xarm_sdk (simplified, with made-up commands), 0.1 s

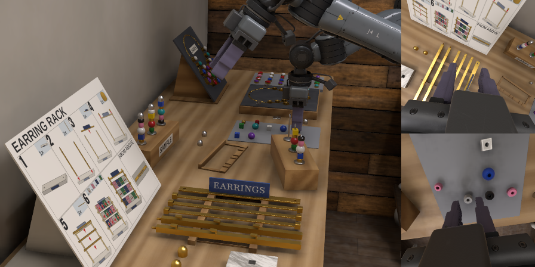R 224 -150 44, 0 0 -100, -12 -99 0, 26. L 431 302 327, 57 8 -82, 14 -99 0, 40. Base. Camera 364 1515 655, 8 -93 -36, -100 -9 1
right.set_servo_cartesian([224.5, -150.1, 43.8, 179.9, 0.1, -7.1])
right.set_gripper_position(239)
left.set_servo_cartesian([430.5, 301.8, 326.8, 179.7, -34.8, 8.3])
left.set_gripper_position(361)
base.move(0.0, 0.0, 0.0)

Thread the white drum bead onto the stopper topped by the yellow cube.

right.set_servo_cartesian([225.4, -149.6, 36.8, 179.9, 0.1, -7.1])
left.set_servo_cartesian([430.7, 301.6, 326.9, 179.7, -34.8, 8.3])
base.move(0.0, 0.1, 0.0)
